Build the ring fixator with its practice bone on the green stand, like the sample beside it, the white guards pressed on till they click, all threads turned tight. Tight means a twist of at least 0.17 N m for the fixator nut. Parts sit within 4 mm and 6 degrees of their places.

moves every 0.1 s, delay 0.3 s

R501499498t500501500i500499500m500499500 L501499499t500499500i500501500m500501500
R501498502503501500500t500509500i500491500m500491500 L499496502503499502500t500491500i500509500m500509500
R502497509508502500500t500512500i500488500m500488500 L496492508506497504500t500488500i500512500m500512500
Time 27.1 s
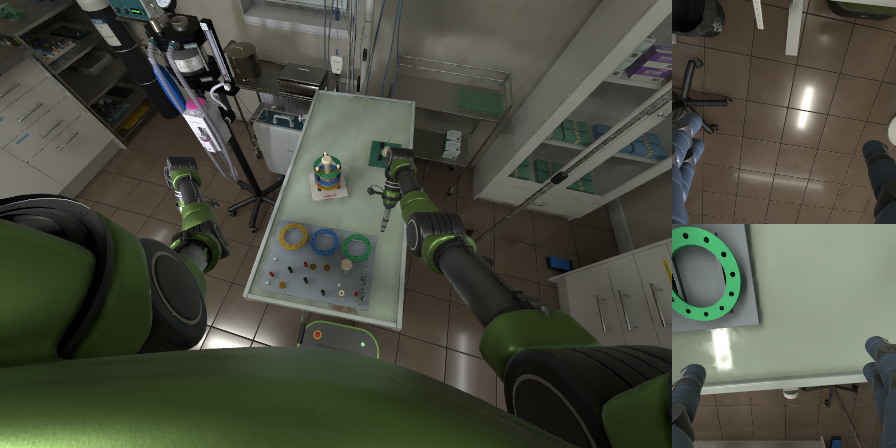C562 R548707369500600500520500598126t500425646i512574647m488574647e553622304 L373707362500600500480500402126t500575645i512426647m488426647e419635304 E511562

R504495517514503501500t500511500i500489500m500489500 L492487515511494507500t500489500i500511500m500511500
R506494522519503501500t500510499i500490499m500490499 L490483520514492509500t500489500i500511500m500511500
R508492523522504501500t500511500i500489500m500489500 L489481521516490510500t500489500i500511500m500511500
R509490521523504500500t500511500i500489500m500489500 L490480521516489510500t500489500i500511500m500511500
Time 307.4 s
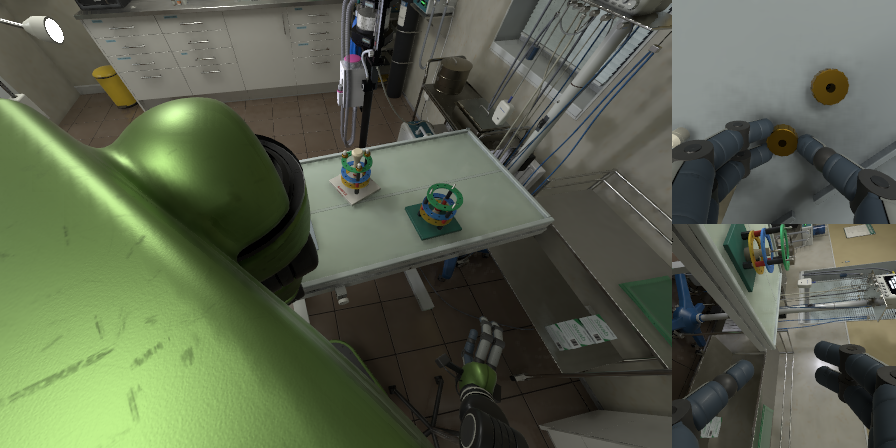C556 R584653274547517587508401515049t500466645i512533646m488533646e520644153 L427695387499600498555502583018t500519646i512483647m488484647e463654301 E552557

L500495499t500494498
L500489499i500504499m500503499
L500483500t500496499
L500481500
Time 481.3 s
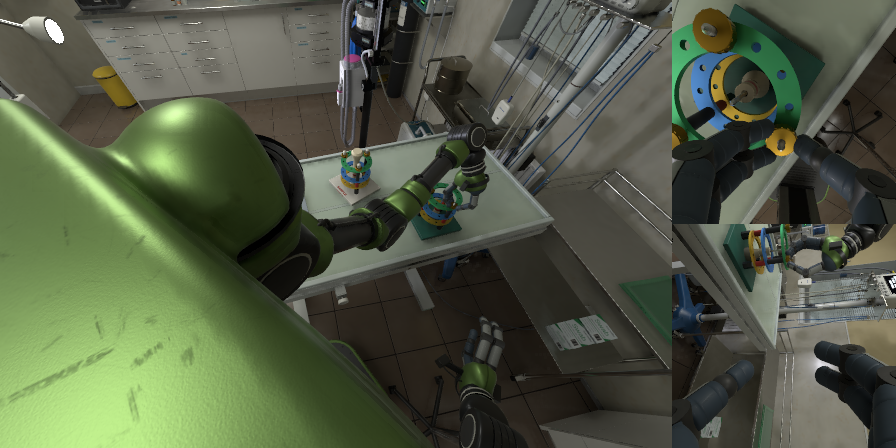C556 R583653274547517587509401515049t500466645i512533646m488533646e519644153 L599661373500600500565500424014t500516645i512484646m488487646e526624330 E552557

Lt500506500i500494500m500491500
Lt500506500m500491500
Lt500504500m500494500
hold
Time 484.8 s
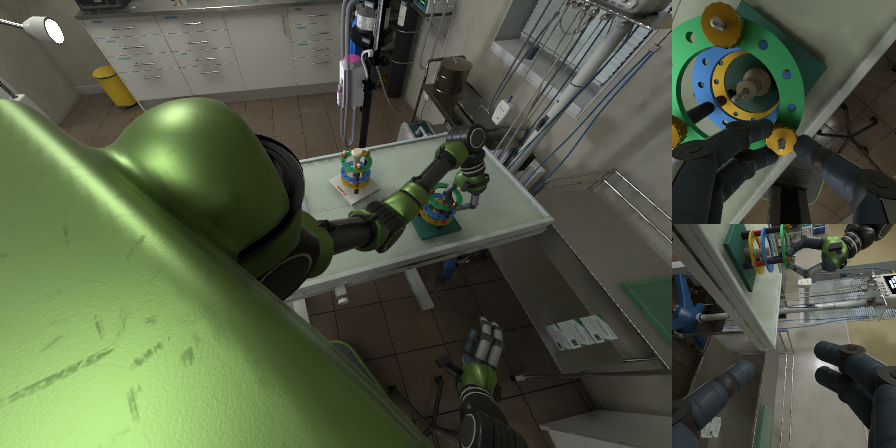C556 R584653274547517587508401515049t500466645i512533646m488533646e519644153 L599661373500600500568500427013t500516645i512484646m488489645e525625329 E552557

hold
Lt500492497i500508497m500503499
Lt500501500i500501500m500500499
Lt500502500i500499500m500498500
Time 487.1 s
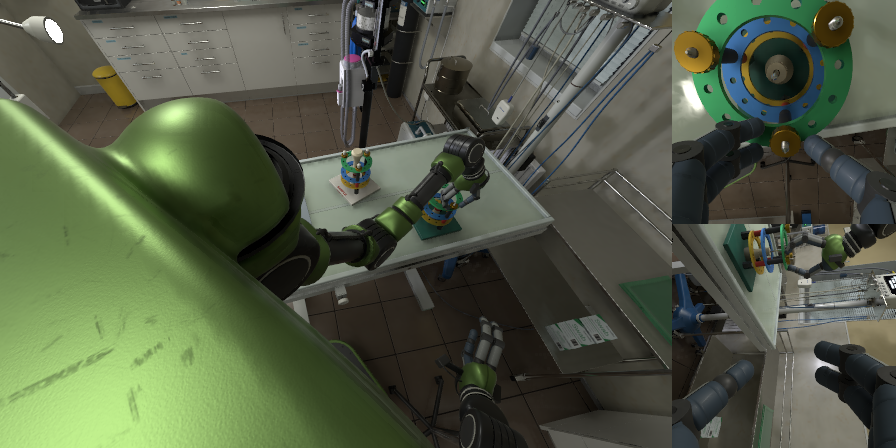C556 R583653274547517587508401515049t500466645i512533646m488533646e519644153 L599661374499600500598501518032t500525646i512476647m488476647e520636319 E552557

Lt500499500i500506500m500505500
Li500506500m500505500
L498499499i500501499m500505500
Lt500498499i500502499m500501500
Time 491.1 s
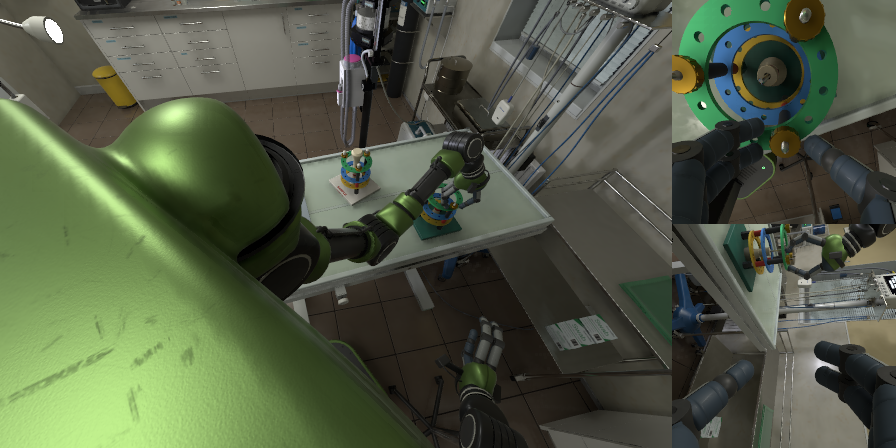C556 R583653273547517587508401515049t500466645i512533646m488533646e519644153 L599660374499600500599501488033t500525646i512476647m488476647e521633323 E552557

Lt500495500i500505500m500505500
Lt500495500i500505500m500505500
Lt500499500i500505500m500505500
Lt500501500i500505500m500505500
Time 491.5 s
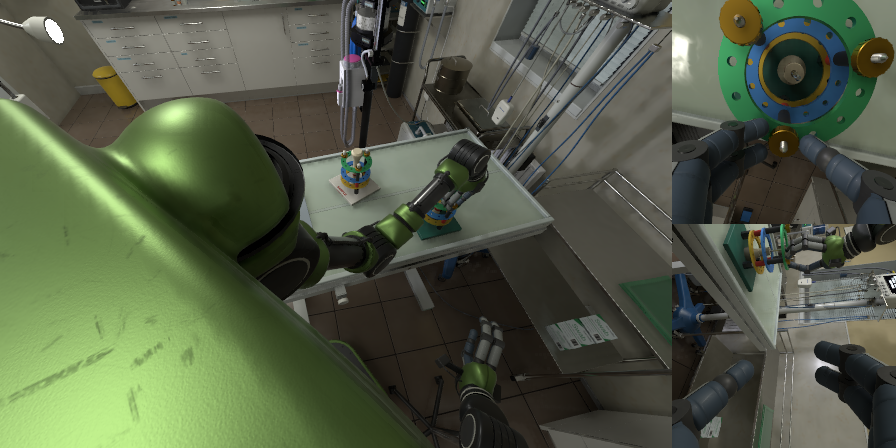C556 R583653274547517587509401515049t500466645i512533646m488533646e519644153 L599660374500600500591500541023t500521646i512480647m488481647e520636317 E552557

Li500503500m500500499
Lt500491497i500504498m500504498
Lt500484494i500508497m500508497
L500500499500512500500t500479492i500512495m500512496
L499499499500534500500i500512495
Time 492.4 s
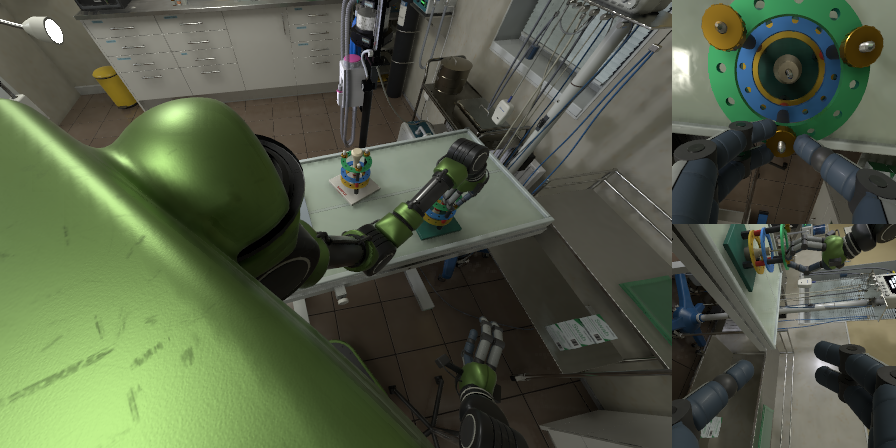C556 R583653274547517587509401515049t500466645i512533646m488533646e519644153 L599661374499600500599501510013t500516645i512485647m488487646e520635320 E552557

L499499501499558499500i500517493m500504498
L500498502499539499500i500518493m500501500
L501498503499520499500i500521492m500498501
hold
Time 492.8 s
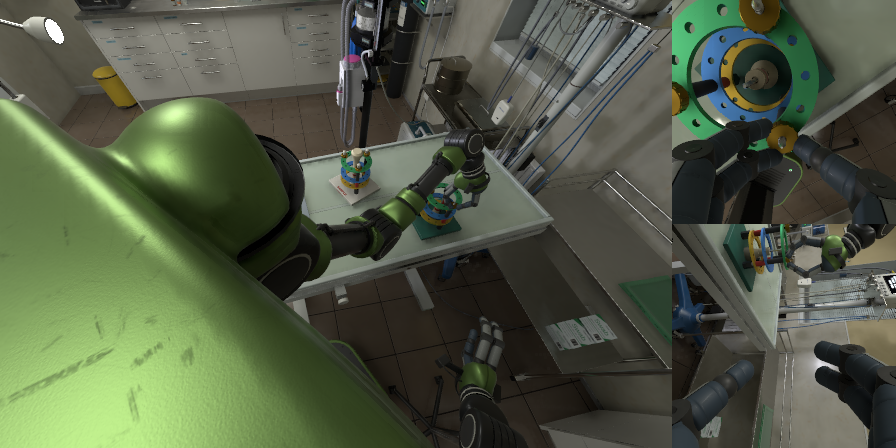C556 R584653274547517587508401515049t500466645i512533646m488533646e519644154 L599661373499600501577501436011t500515644i512481647m488494643e524627328 E552557

Li500522491m500495502
hold
hold
Lt500493497i500512496m500498501
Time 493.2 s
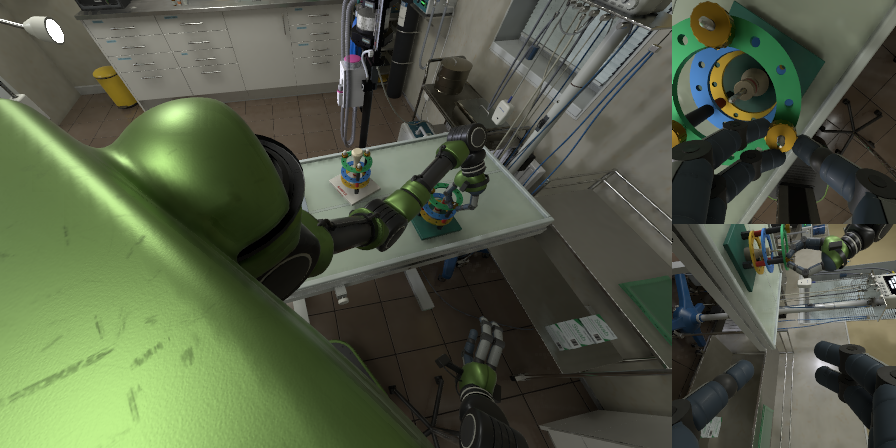C556 R584653274547517587508401515049t500466645i512533646m488533646e520644154 L599661373500600500565500424010t500515644i512481647m488495643e526625330 E552557

Lt500501500i500501500m500500499
Lt500502500i500499500m500498500
Lt500502500i500497500m500496500
Lt500503500i500496500m500494501
L501498503t500507500i500494499m500485502
Lt500507501i500496500m500480504
Li500499499m500476504
Lm500480503
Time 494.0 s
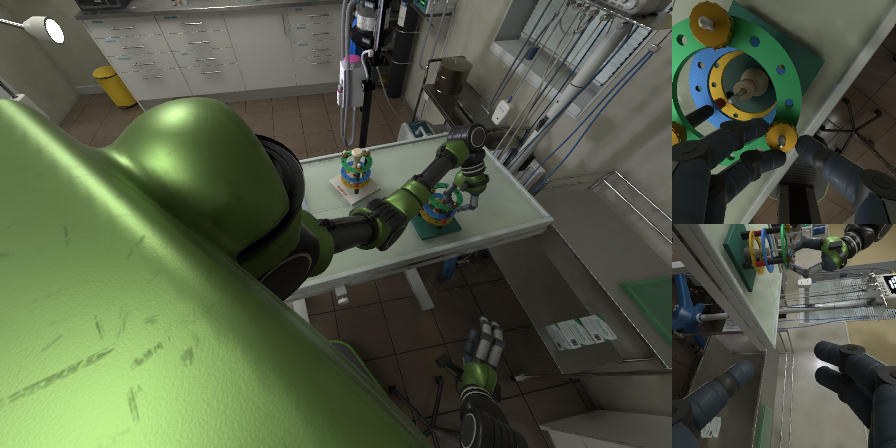C556 R584653274547517587508401515049t500466645i512533646m488533646e520644154 L599661373500600499565500424015t500518645i512478648m488495642e526624330 E552557

Lm500494501
Li500501500m500502501
Lm500506500
hold
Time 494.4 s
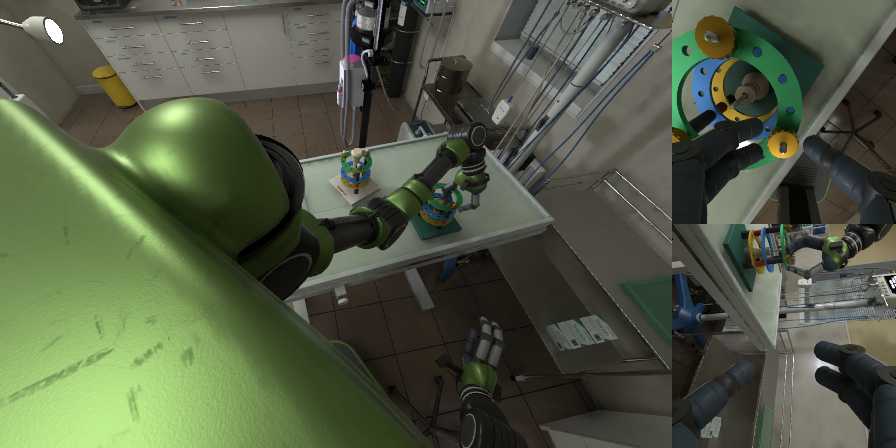C556 R583653273547517587509401515049t500466645i512533646m488533646e519644153 L600660374500600500565500424035t500525645i512475647m488471646e526624330 E552557

hold
L499493500500499500500
L499482499500498500500
L498475500500494500500
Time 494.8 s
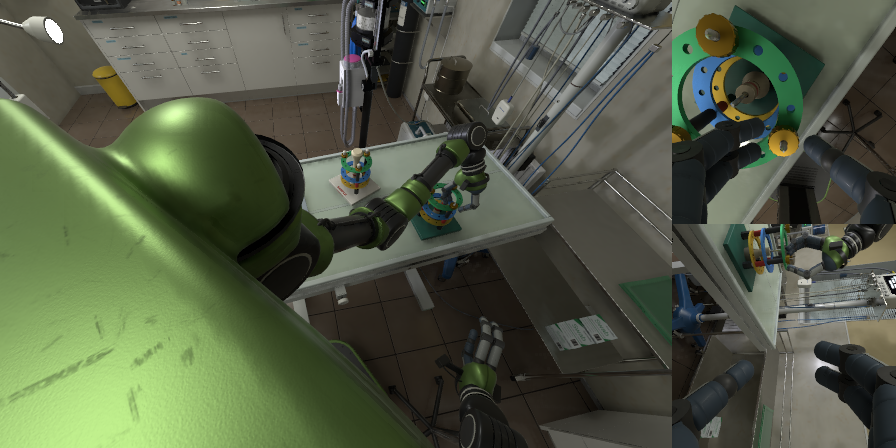C556 R583653274547517587508401515049t500466645i512533646m488533646e519644153 L600660374500600500565500424033t500525645i512476647m488475647e526624330 E552557

L496476502500488500500
L493482504500482500500
L491486507500479500500
L490489508500478500500
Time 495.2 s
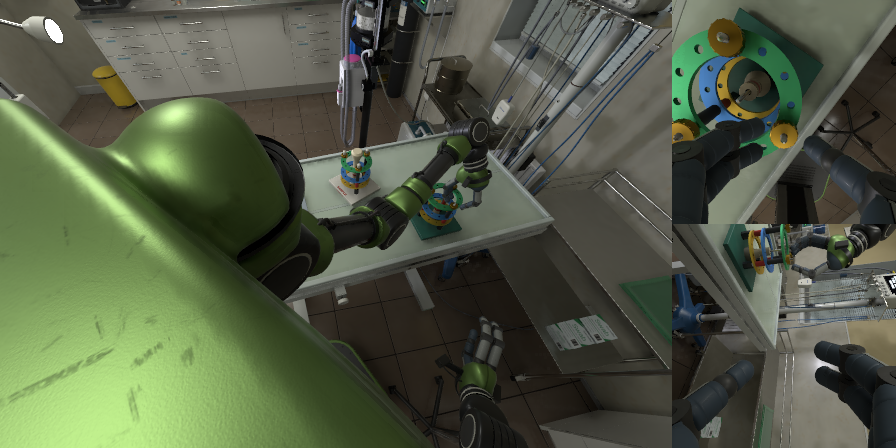C556 R583653273547517587509401515049t500466645i512533646m488533646e519644153 L599655374500600500568500427032t500525645i512476647m488475647e526623330 E552557

L490489509500478500500
L489491510501478500500
L488492510501478500500
L487493510500478500500
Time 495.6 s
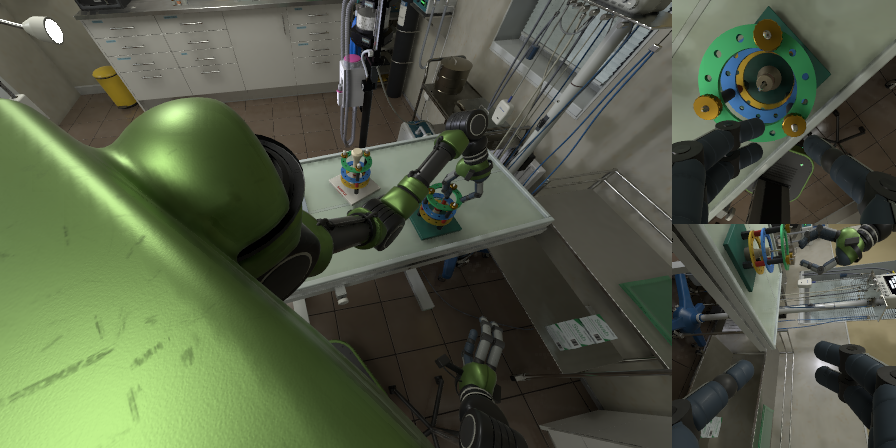C556 R583653273547517587508401515049t500466645i512533646m488533646e519644153 L597650376500600500584500446032t500525645i512476647m488475647e524626330 E552557

L488494511500478500500
L488496511500478500500
L487497511500478500500
L487498511501478500500
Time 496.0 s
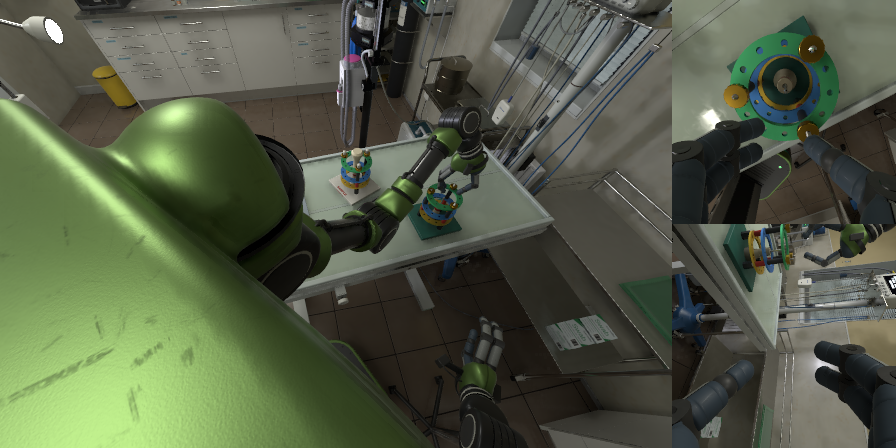C556 R583653273547517587508401515049t500466645i512533646m488533646e519644153 L593648380500600500595500467032t500525645i512476647m488475647e521628330 E552557

L487499511501478500500
L488502511501479500500
L488505510500479500500
L489508509500478500500
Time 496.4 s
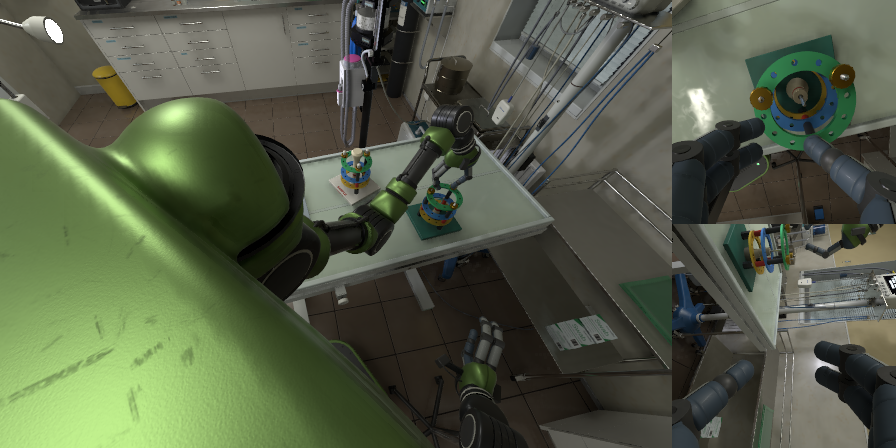C556 R583653273547517587508401515049t500466645i512533646m488533646e519644153 L589646385500600500600500497032t500525645i512476647m488475647e518631329 E552557

L491511507500478500500
L494514505501479500500
L496517503501481500500
L498521501500485500500
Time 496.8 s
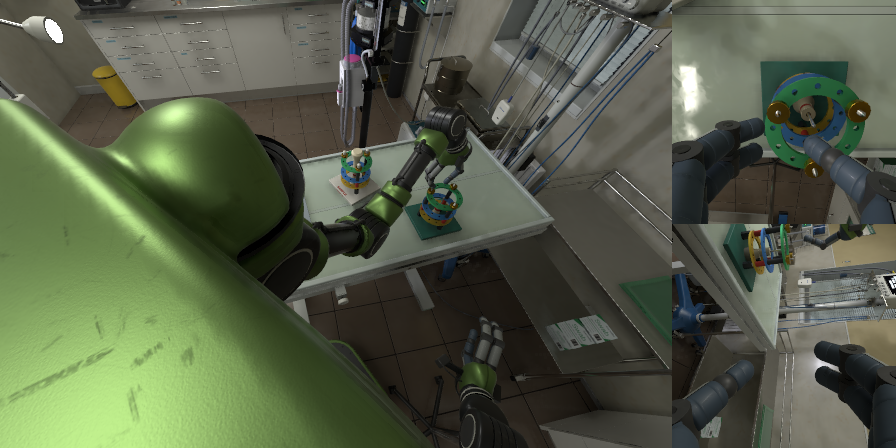C556 R583653274547517587508401515049t500466645i512533646m488533646e519644153 L585649388500600500597500524032t500525645i512476647m488475647e516633327 E552557

L498524499
L499521499
hold
hold
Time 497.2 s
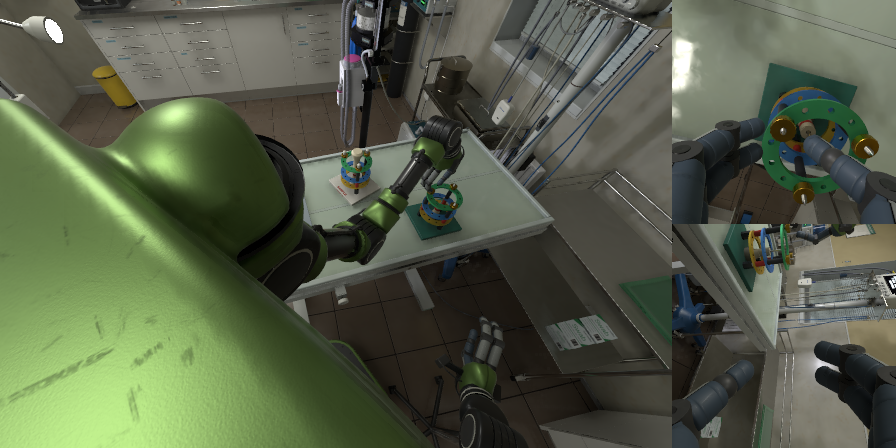C556 R583653274547517587508401515049t500466645i512533646m488533646e519644153 L584654390500600500590500543032t500525645i512476647m488475647e514635325 E552557

hold
hold
L500499499501500500500t500495500i500505500m500505500
hold
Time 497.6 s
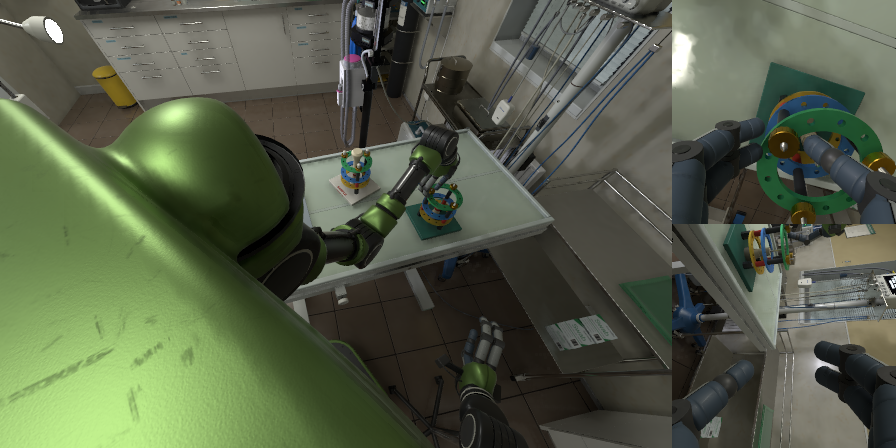C556 R584653274547517587508401515049t500466645i512533646m488533646e519644153 L584660390500600500589500545032t500525645i512476647m488475647e513637324 E552557

Lt500495500i500505500m500505500
L500499499t500495500i500505500m500505500
Lt500495500i500505500m500505500
L500499499500503500500t500495500i500505500m500505500
L499499499500523500500t500501500i500502500m500505500
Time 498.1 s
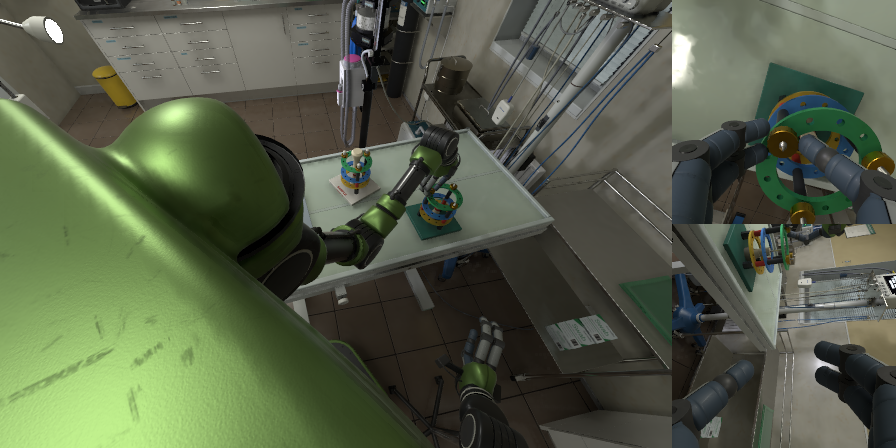C556 R583653274547517587508401515049t500466645i512533646m488533646e519644153 L584660390500600501589500545023t500520645i512481647m488480647e513637323 E552557

L499499499500545500500t500499500m500501500
L499499499500561500500t500495498i500504499m500502499
L499499500500566500500t500490497i500506498m500503499
L499499500499568500500t500489496i500507497m500505498
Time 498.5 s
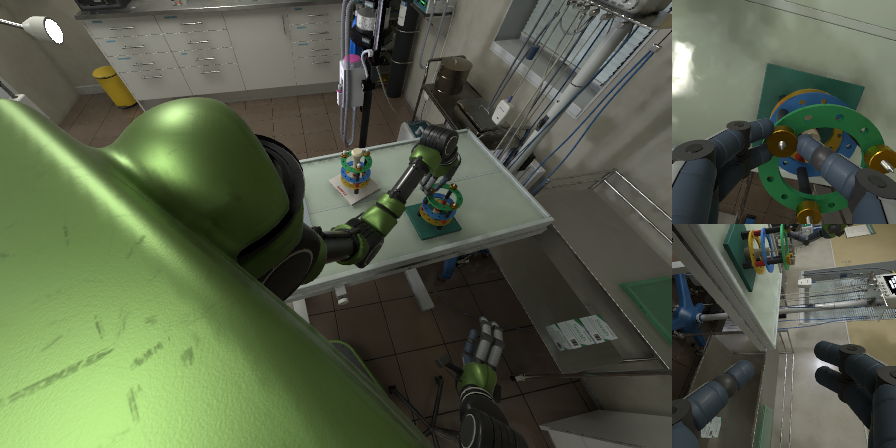C556 R583653274547517587508401515049t500466645i512533646m488533646e519644153 L584660390500600501595500532018t500519646i512483647m488485647e513637324 E552557

L499499500499565500500t500493497i500505498m500504498
L499498499499548499500t500498500i500502500m500501500
L499498499499529499500t500502500i500499500m500499500
Lt500503500i500497500m500498500
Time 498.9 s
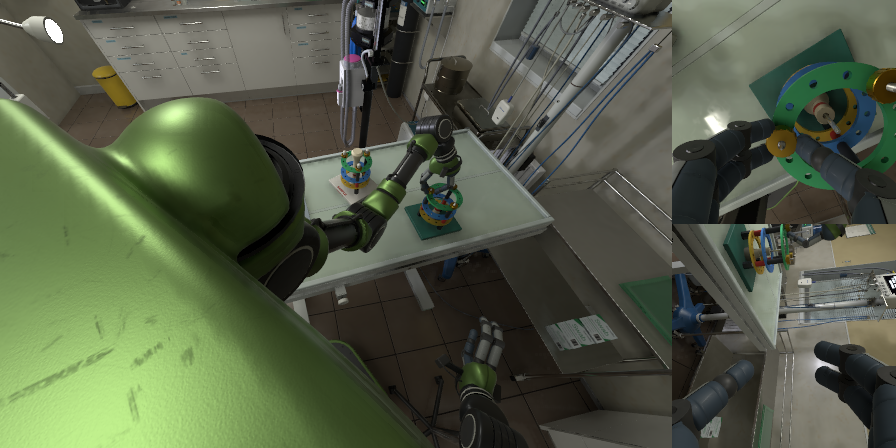C556 R583653274547517587508401515049t500466645i512533646m488533646e519644153 L584660390499600501584501446015t500517645i512484647m488485646e517628334 E552557

L499499499500500500500t500504500i500496500m500496500
L500499500500478501500t500505500i500495500m500495500
L500500499500455501500t500506500i500494500m500492500
L499499499500439500500t500504500m500494500
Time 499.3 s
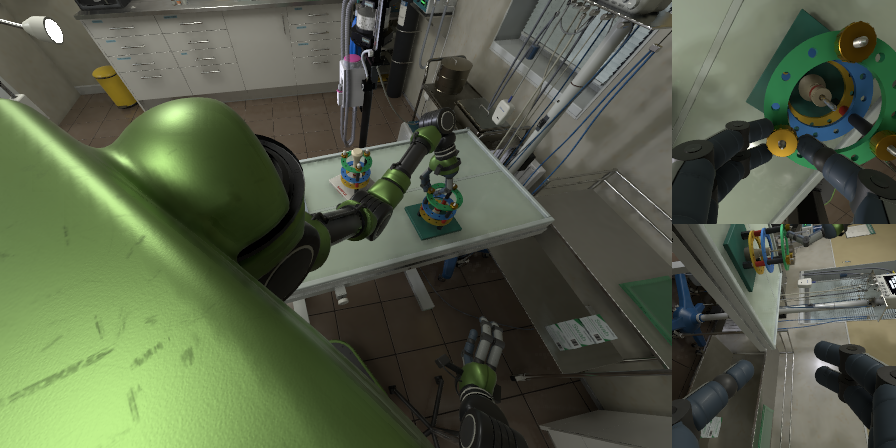C556 R583653273547517587508401515049t500466645i512533646m488533646e519644153 L584660389500600500569500428021t500520646i512482647m488483647e518624337 E552557

L499499498501433499500t500494500i500506500m500505500
L499499498501432499500t500494500i500506500m500505500
L500499498501436499500
L500499499500453499500t500499500i500506500m500506500
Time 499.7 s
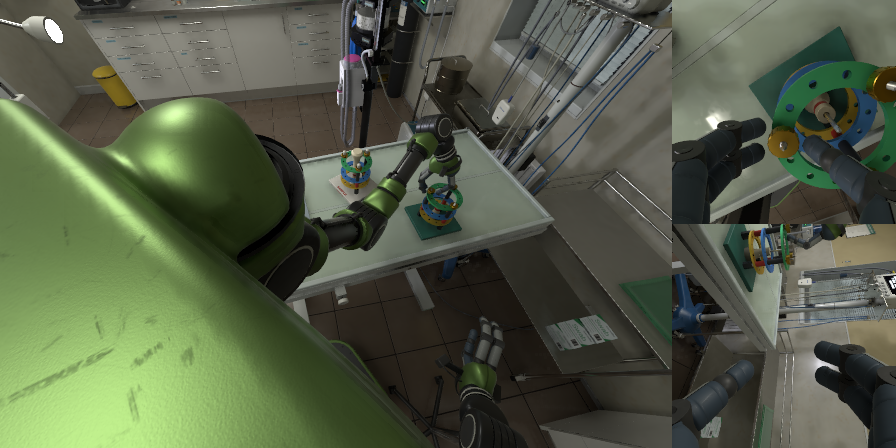C556 R583653273547517587508401515049t500466645i512533646m488533646e519644153 L584660390499600500598501482030t500524646i512477647m488477647e514632330 E552557

L501499499501472499500i500506500
Li500501500m500505500
L500499499500500500500m500506500
L499499499500522500500t500497499i500504498m500502499
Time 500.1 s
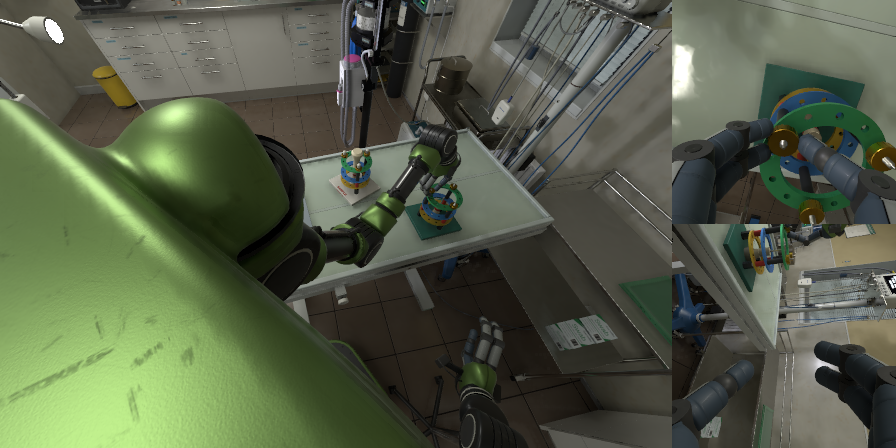C556 R583653274547517587509401515049t500466645i512533646m488533646e519644153 L584660390500600500592500540019t500520646i512483647m488483647e513637324 E552557

L499500499500545501500t500493498i500507498m500503499
L499499500500561500500t500492497i500509497m500503498
L499499500500567500500
L500499500499568500500m500504499
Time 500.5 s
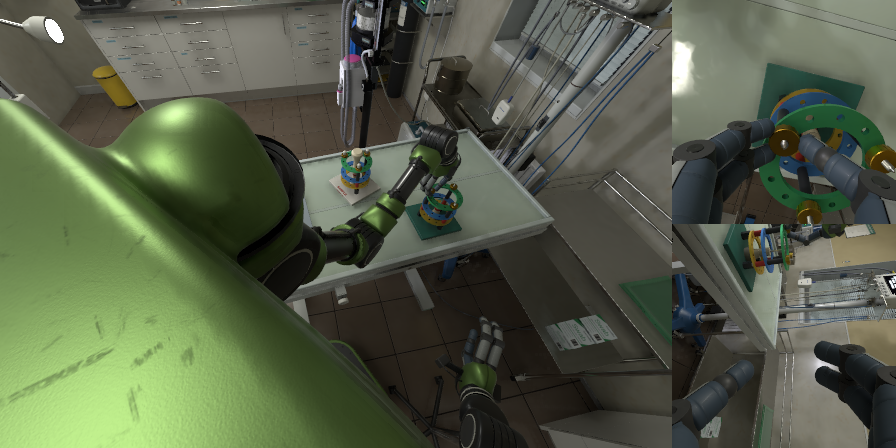C556 R584653274547517587508401515049t500466645i512533646m488533646e519644153 L584660390500600501595500532017t500520646i512484647m488487647e513637324 E552557

L500498500499565500500t500495499i500506499m500503499
L500498499499548499500t500498500i500502500m500501500
L500498499499529499500t500501500i500499500m500499500
Lt500502500i500498500m500498500
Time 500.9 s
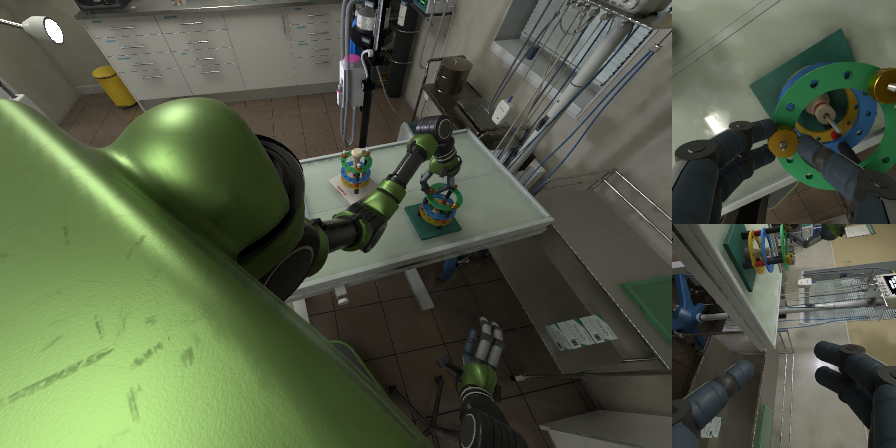C556 R584653274547517587508401515049t500466645i512533646m488533646e519644153 L584660390499600501584501446015t500518645i512485647m488487647e517628334 E552557

L499499499500500500500t500504500i500497500m500497500
L499499499500478500500t500505500i500496500m500496500
L499500499500455500500t500506500i500493499m500490499
L499499499500439500500t500503500
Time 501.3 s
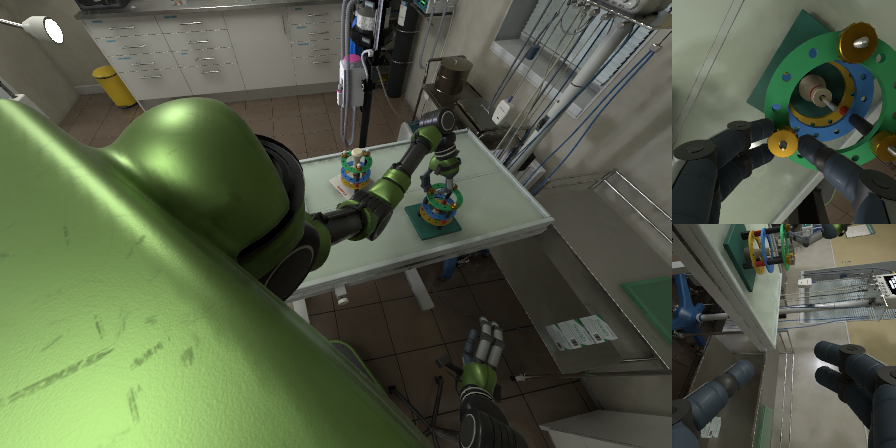C556 R583653273547517587508401515049t500466645i512533646m488533646e519644153 L584660389500600500569500427019t500520645i512483648m488484647e518624337 E552557

L499499498500433500500t500495500i500507499m500505500
L500499498501432499500t500495500i500506500m500504500
L500499498501436499500t500495500i500505500
L501499499501453499500t500495500i500505500m500505500
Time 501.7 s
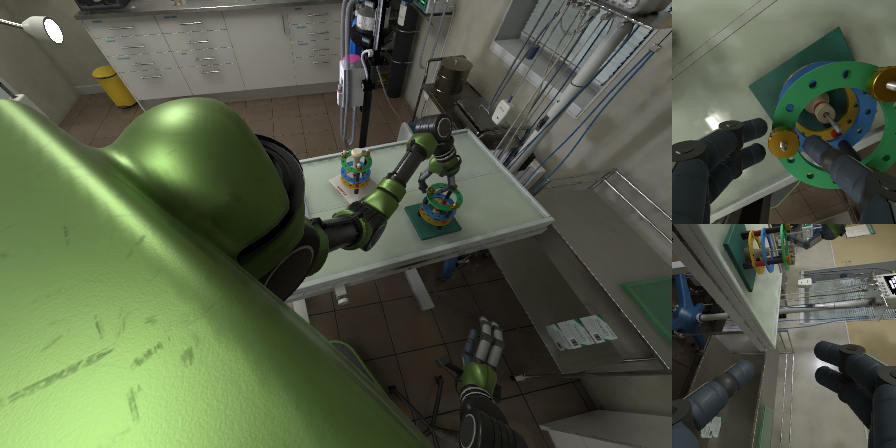C556 R583653273547517587508401515049t500466645i512533646m488533646e519644153 L584660390499600500596501472031t500525646i512477647m488477646e515630332 E552557

L501498499500472499500t500499500i500505500m500505500
L500499500500488500500i500501500
L499499499500500500500t500498499i500502499m500501500
L499500499500522500500t500494498i500504498m500502499
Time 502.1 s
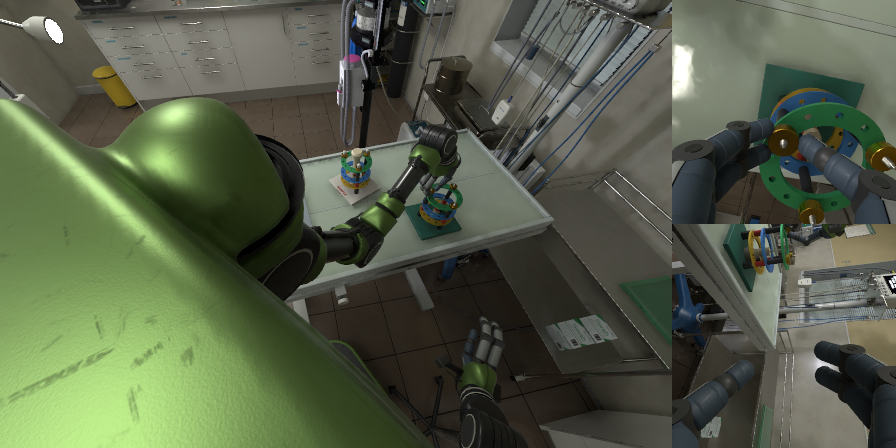C556 R583653274547517587509401515049t500466645i512533646m488533646e519644153 L584660390500600500591500542018t500519646i512484647m488484647e513637324 E552557

L499500499500545500500t500490497i500507498m500504498
L499499499500561500500t500489496i500508497m500506497
L499499500500567500500i500509497m500505498
L499499500500568500500t500491497
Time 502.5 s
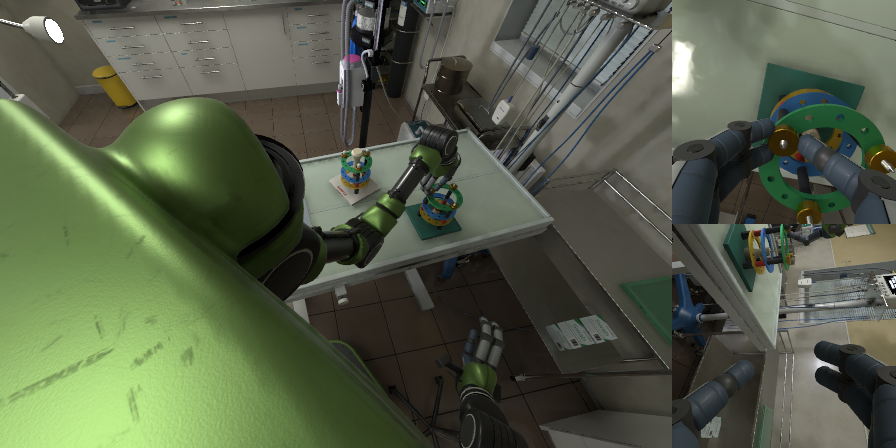C556 R584653274547517587508401515049t500466645i512533646m488533646e519644153 L584660390499600500597500524017t500519645i512484647m488486646e513636326 E552557

L499498500499565500500t500494498i500507498m500503499
L500498499499549499500t500498500i500502500m500501500
L500498499499529499500t500501500i500499500m500499500
Lt500502500i500498500m500498500
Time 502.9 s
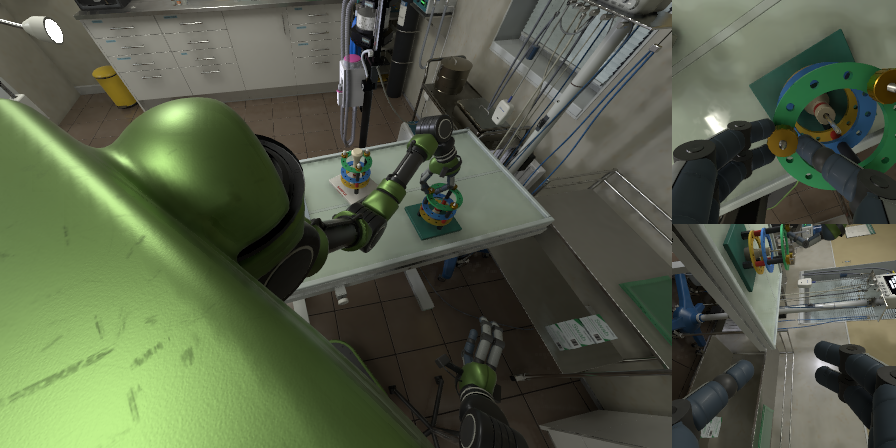C556 R584653274547517587508401515049t500466645i512533646m488533646e519644153 L584660390499600501589501455015t500517645i512484647m488486646e515630332 E552557

L499499499500500500500t500504500i500497500m500497500
L499499499500478500500t500505500i500496500m500496500
L499500499500456500500t500505500i500494499m500492500
L499499499500439500500
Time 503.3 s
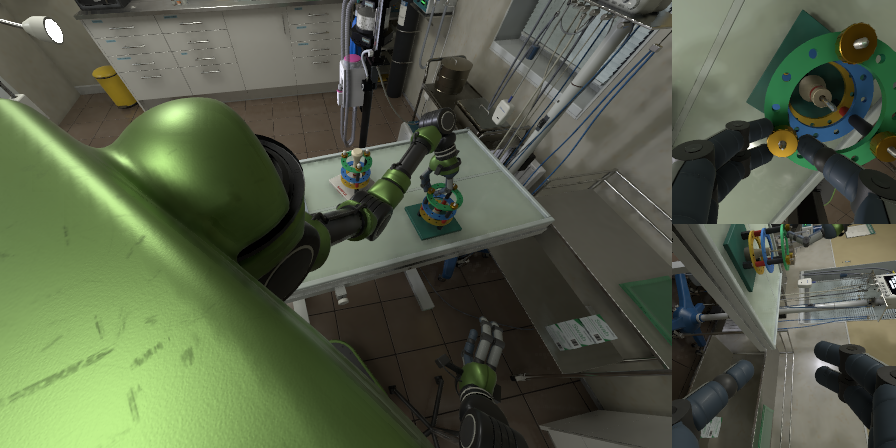C556 R583653273547517587508401515049t500466645i512533646m488533646e519644153 L584660389500600501569500428020t500520645i512482647m488484646e518624337 E552557

L499499498500433500500t500495500i500507499m500504500
L500499498500432499500t500495500i500505500m500504500
L500499498500436499500
L501499499501453499500t500498500i500505500m500505500
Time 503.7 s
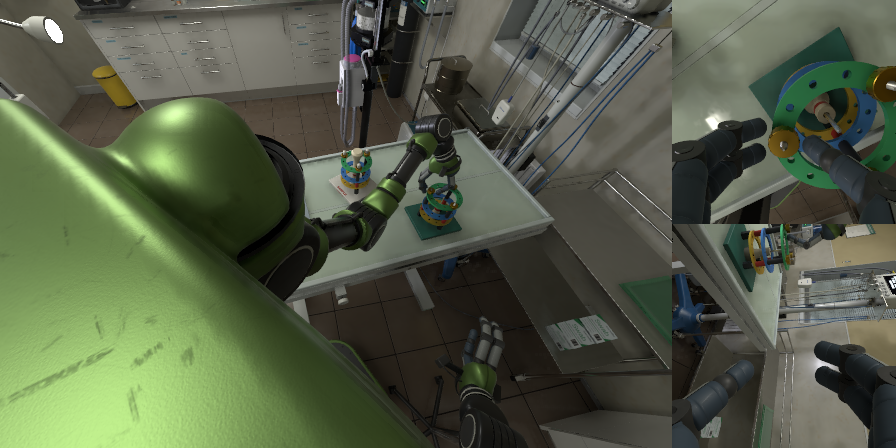C556 R583653273547517587508401515049t500466645i512533646m488533646e519644153 L584660390499600500598501482029t500524645i512478647m488478646e514632330 E552557

L500499500501472499500t500501500i500505500
L499499500501488500500t500501500i500505500m500505500
L499499499t500499500i500501500m500501500
Lt500495499i500503499m500502499
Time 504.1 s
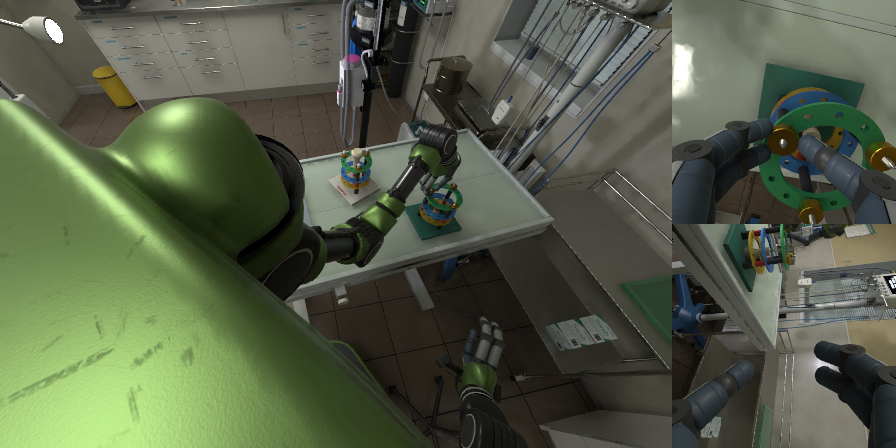C556 R583653274547517587509401515049t500466645i512533646m488533646e519644153 L584660390500600500591500542019t500520646i512484647m488484647e513637324 E552557

Lt500492498i500505498m500504498
Lt500491497i500507497m500506498
L500499499500504500500m500506498
L499499499500523500500t500492497i500508497m500506498
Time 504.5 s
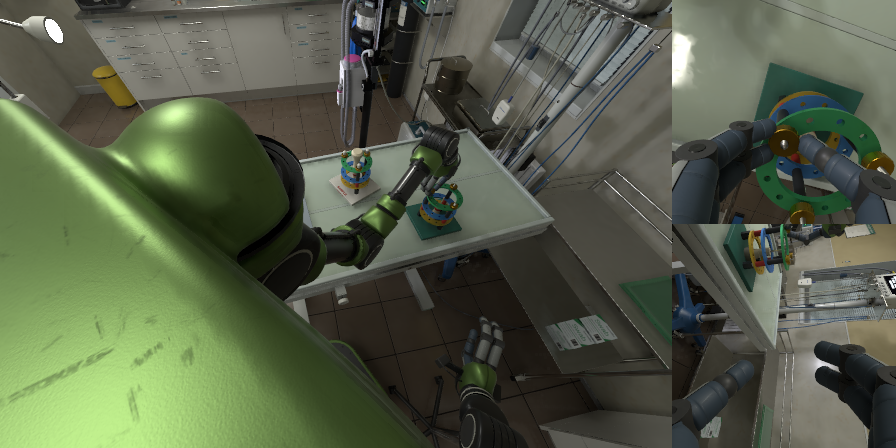C556 R584653274547517587508401515049t500466645i512533646m488533646e519644153 L584660390500600501589500546017t500519646i512485647m488485646e513637323 E552557

L499499499500545500500
L499499499500561500500
L499499500499567500500
L500499500499568500500
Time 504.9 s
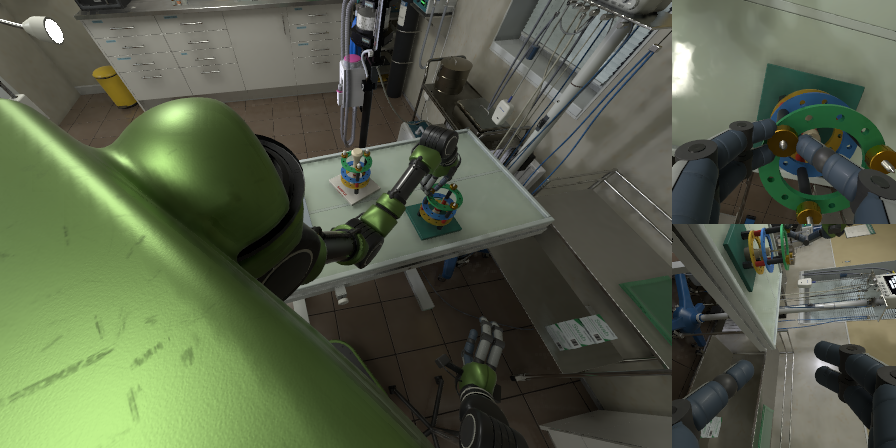C556 R584653274547517587508401515049t500466645i512533646m488533646e519644153 L584660390499600501597500524015t500518645i512486647m488486646e513636325 E552557

L500498500499565500500t500494498i500506498m500504498
L500498499499548499500t500498499i500502499m500502499
L500498499499529499500t500501500i500499500m500499500
Lt500502500i500498500m500498500
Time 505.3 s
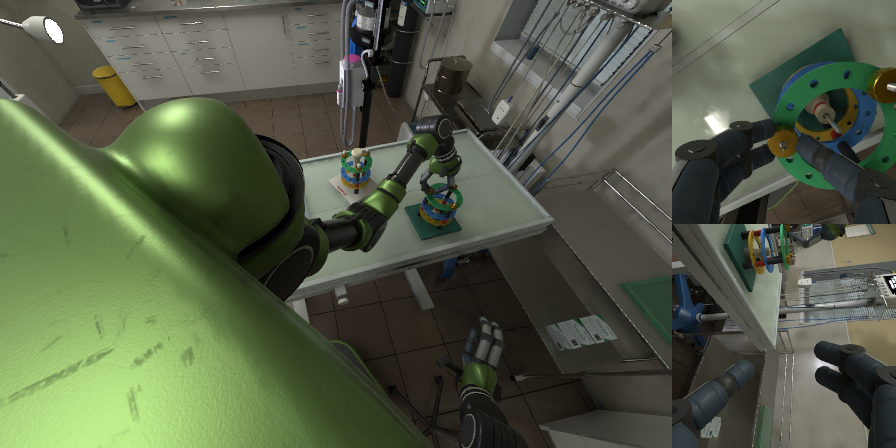C556 R584653274547517587508401515049t500466645i512533646m488533646e519644153 L584660390499600501589501455015t500518645i512486647m488486646e515630332 E552557

L499499499500500500500t500504500i500497500m500497500
L499499499501478501500t500504500i500496500m500496500
L499500499500455501500t500506500i500492500m500492500
L499499499500439500500t500503500i500494500
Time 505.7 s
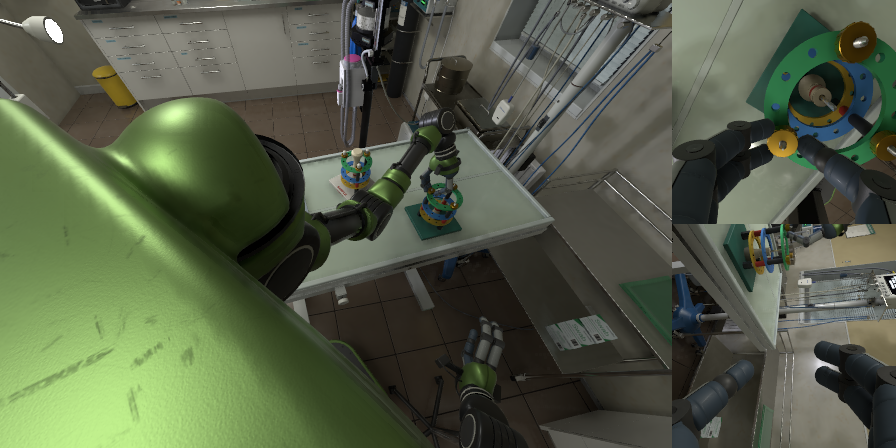C556 R583653273547517587508401515049t500466645i512533646m488533646e519644153 L584660389501600500569500427020t500520645i512483647m488483646e518624337 E552557

L499499499500433499500t500496500i500506499m500504500
L500499499501432499500t500496500i500506499m500504500
L500499498501435499500t500496500
L501499499501452499500t500496500i500505500m500505500
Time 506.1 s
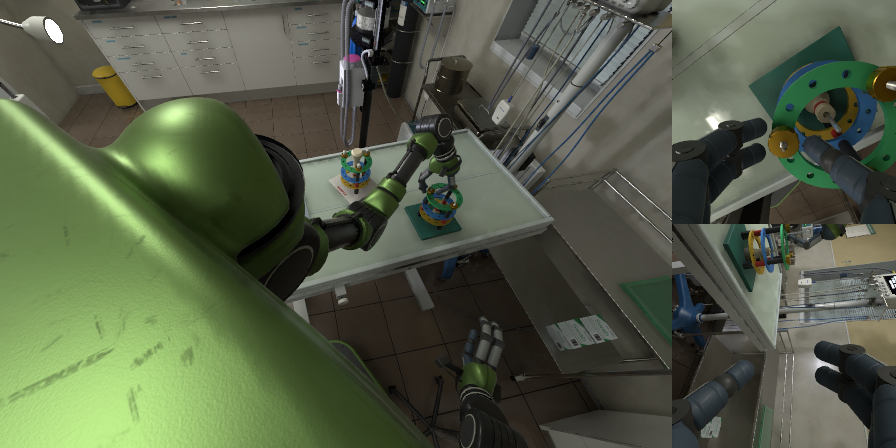C556 R583653273547517587508401515049t500466645i512533646m488533646e519644153 L584660390499600500598501482029t500524645i512478647m488478646e514632330 E552557

L501499499501472499500t500496500
Lt500496500i500499500m500504500
L499500499500500500500t500501500m500505500
L499500499500522501500t500498499i500503499m500502499
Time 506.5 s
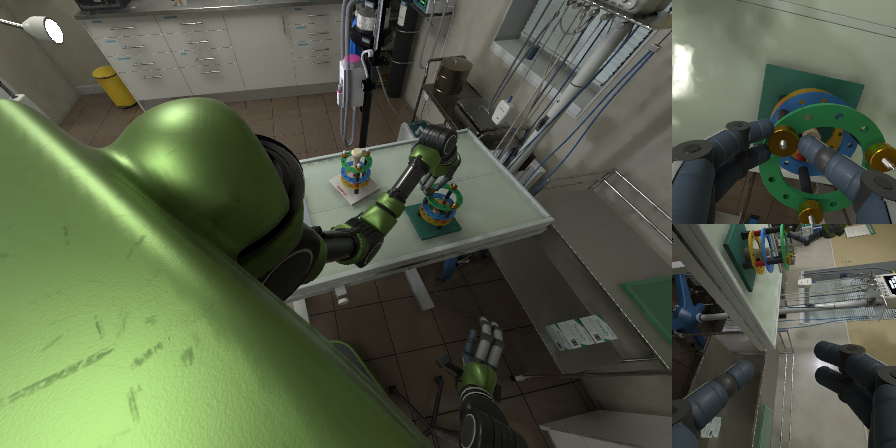C556 R584653274547517587508401515049t500466645i512533646m488533646e519644153 L584660390500600501590500543018t500519645i512484647m488484647e513637324 E552557

L499500499500545501500t500495498i500507498m500504498
L499499499500561500500i500506499m500501499
L499499500499567500500i500505499m500502499
L499498500499568500500t500494498i500505499
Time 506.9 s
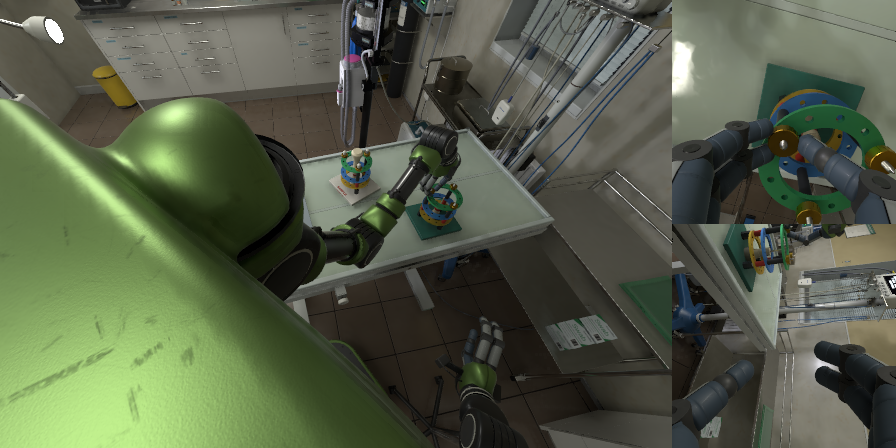C556 R584653274547517587508401515049t500466645i512533646m488533646e519644153 L584660390499600501597501524017t500519645i512484646m488486646e513636325 E552557

L499498500499565499500t500495499i500504499
L500498499499548499500t500499500i500501500m500501500
L500498499499529499500t500501500i500499500m500499500
Lt500503500i500497500m500498500
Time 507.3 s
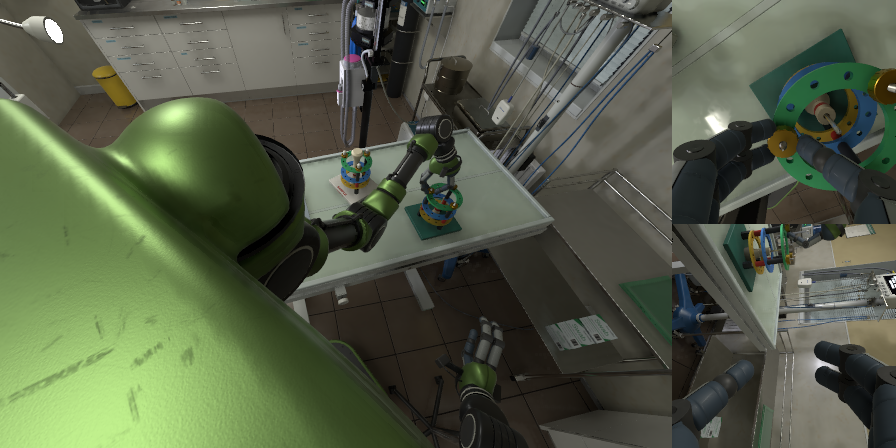C556 R584653274547517587508401515049t500466645i512533646m488533646e519644153 L584660390499600501585501447015t500518645i512485647m488486646e517628334 E552557

L499499499500501500500t500504500i500496500m500496500
L499499499500478500500t500505500i500495500m500496500
L499500499500455501500i500494500m500492500
L499499499500439500500t500503500
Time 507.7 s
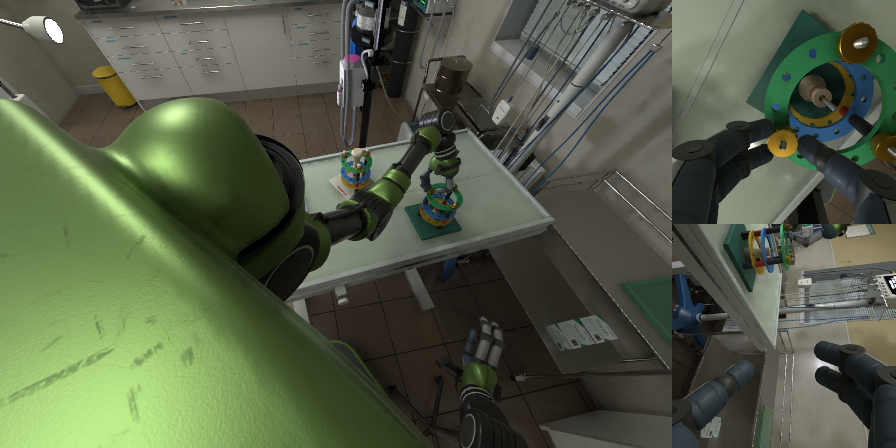C556 R583653273547517587508401515049t500466645i512533646m488533646e519644153 L584660390500600500569500427020t500520645i512482647m488484646e518624337 E552557

L499499498500433500500t500496500i500505500m500504500
L500499498501432499500t500496500i500505500m500504500
L500499498501435499500t500496500
L501499499501452499500t500496500i500506500m500505500
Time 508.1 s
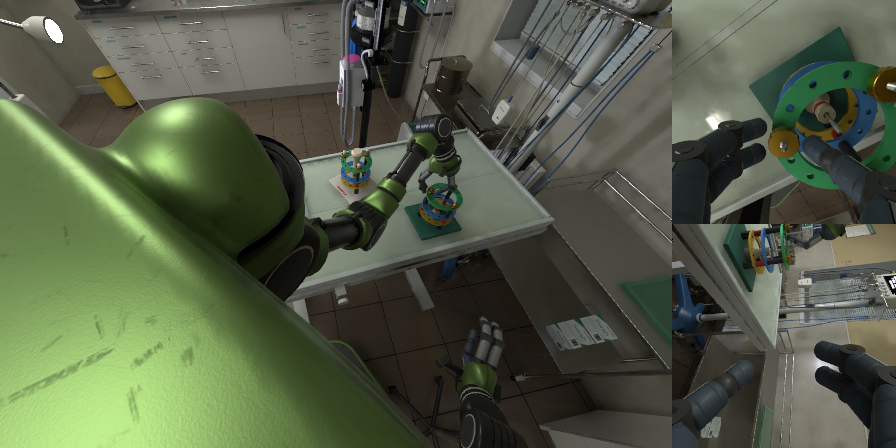C556 R583653273547517587508401515049t500466645i512533646m488533646e519644153 L584660390499600500598501482029t500524645i512478647m488478646e514632330 E552557

L501499499501472499500t500501500i500506500
Lt500501500m500504500
L499499499500500500500i500500499m500502500
L499499499500522500500t500496499i500503498m500502499
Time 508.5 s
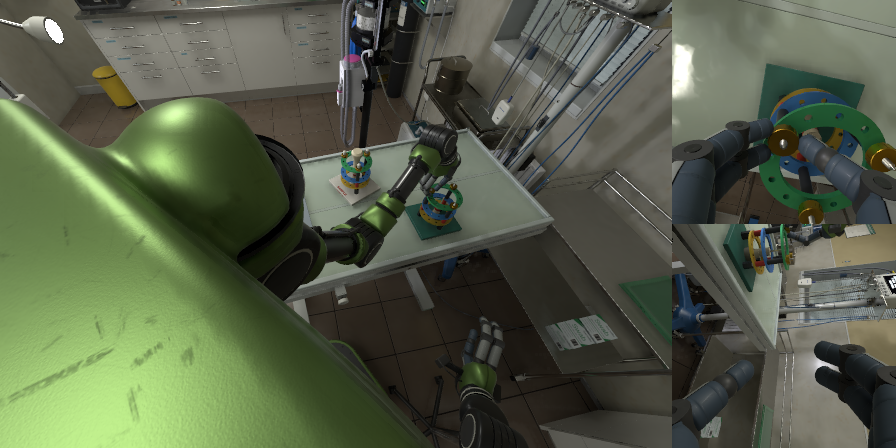C556 R583653274547517587509401515049t500466645i512533646m488533646e519644153 L584660390500600500590500543019t500520645i512484647m488484647e513637324 E552557

L499500499500545501500t500492498i500506498m500504499
L499499500500561500500t500490497i500508497m500505498
L499499500499567500500i500509497
L500498500499568500500m500505498
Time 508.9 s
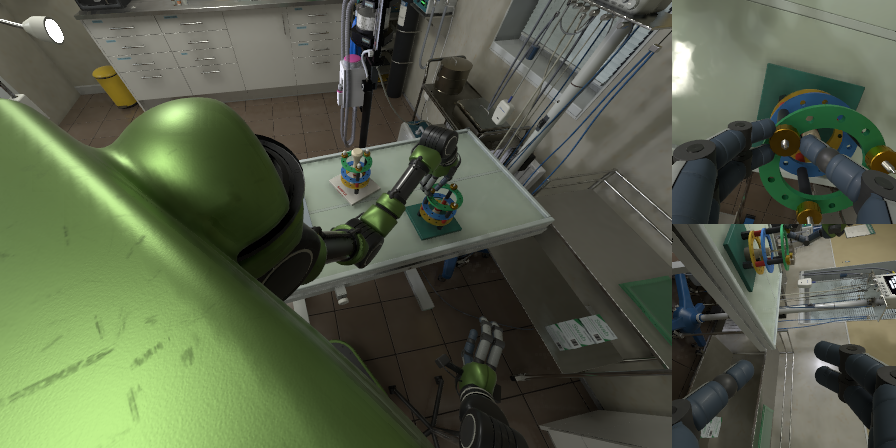C556 R584653274547517587508401515049t500466645i512533646m488533646e519644153 L584660390500600501595500533018t500520645i512485647m488486646e513637324 E552557

L500498499499565499500t500495498i500506498m500504498
L500498499499548499500t500498500i500502500m500501500
L500498499499529499500t500501500i500499500m500499500
L500498499500512500500t500502500i500498500m500498500
